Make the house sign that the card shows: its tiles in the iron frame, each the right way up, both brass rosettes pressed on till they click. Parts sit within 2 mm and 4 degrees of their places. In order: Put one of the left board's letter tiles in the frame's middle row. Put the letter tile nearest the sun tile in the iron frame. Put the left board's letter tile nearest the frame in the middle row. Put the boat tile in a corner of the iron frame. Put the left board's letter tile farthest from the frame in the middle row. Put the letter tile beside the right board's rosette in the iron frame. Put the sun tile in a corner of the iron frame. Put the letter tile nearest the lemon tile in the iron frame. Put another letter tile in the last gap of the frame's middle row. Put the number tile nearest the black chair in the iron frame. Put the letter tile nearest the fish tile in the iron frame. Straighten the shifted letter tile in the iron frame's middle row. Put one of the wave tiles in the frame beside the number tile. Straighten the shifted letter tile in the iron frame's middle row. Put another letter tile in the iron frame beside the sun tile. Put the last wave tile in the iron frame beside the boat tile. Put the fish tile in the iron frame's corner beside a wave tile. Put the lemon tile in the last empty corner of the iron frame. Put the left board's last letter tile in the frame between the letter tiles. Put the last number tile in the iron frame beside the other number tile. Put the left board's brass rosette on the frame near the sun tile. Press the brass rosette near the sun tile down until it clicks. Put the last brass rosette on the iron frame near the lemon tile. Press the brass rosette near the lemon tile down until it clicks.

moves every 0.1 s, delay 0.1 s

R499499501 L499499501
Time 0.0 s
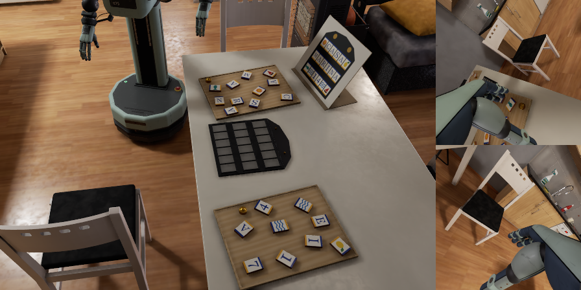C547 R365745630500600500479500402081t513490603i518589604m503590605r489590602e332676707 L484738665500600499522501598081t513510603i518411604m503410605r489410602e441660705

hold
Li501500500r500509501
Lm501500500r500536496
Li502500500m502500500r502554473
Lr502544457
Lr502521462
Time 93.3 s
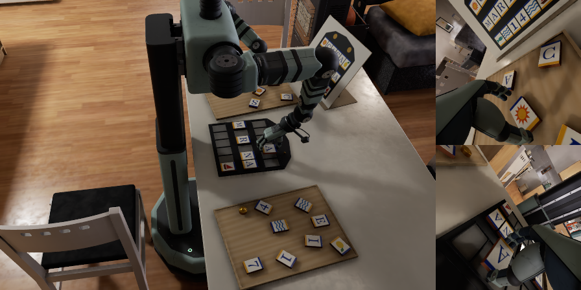C547 R555779516492599507401493484051t513506605i520570605m505570605r492536547e581667497 L553779613500600500437500422067t513501604i520421605m505421605r492466555e511704642

R501507496e499505502
R500508496501500499500e498506505
R499507498e498506505
R499506499e499506503
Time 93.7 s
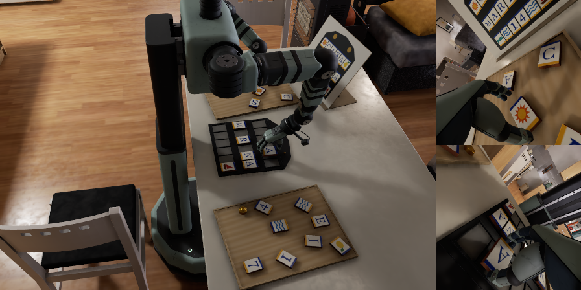C547 R555782515493599508401494484051t513506605i520570605m505570605r492536547e581668498 L553779613500600500438500422067t513501604i520421605m505421605r492466555e512704643

R500504500
R501502498
R502501497
R501501498498500497500
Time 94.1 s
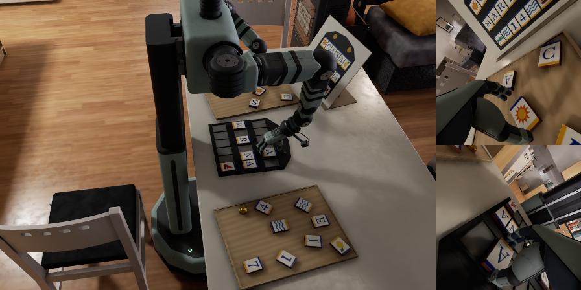C547 R556784515493599508401494484051t513506605i520570605m505570605r492536547e580670499 L553779613500600500438500422067t513501604i520421605m505421605r492466555e512704643

R499501499496500495500
R499501500495500494500
R499501500495500495500
R499501499497500496500
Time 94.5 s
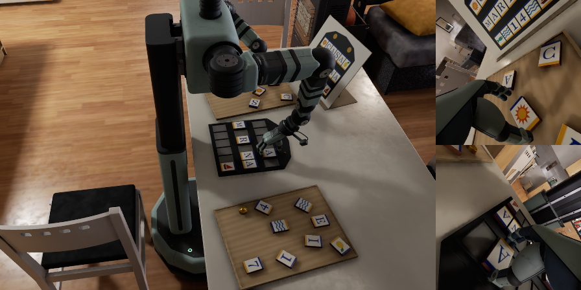C547 R556784515498600504401499484051t513507605i519570605m505570605r492536547e580669501 L553779613500600500438500422067t513501604i520421605m505421605r492466555e512704643

hold
hold
R500500498500500500500
Rt500511499i500494500m500494499
Rt500504500i500498500m500498500 L498502498
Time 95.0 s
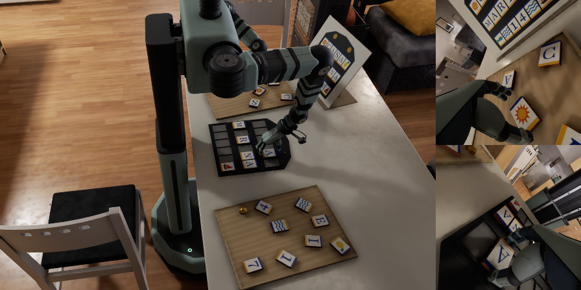C547 R556784515501600501401501484051t513507605i519570605m505570605r492536547e579669503 L553779613500600500438500422067t513501604i520421605m505421605r492466555e512704643

Rt500499500i500501500m500501500 L497506498500499500500
L498509498
R500499499 L499509499t500498500i500502500m500502500
R499494499 L500506500t500497500i500503500
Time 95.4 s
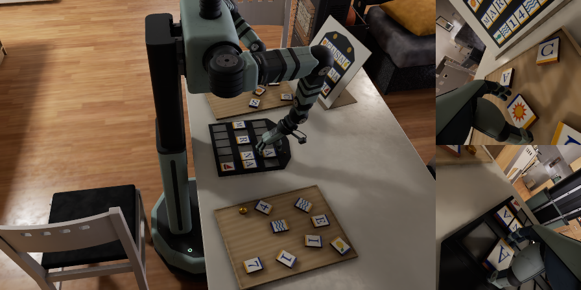C547 R556785514501600501401501485054t512505605i519572605m505572605r492536547e579669503 L553782612499600500438500421067t513501604i520421605m505421605r492466555e515701643

R499488499t500498500i500502500m500502500 L499504500t500492501i500505501m500504500r500500498
R500484495t500494500i500507500m500507500r500499502 Lt500498500i500503500m500502500r500499500
R502484489500501500500r500499504 Lt500496500i500505500m500505500r500500501
R505486478500502500500r500498505 Li500504500m500505500r500500501
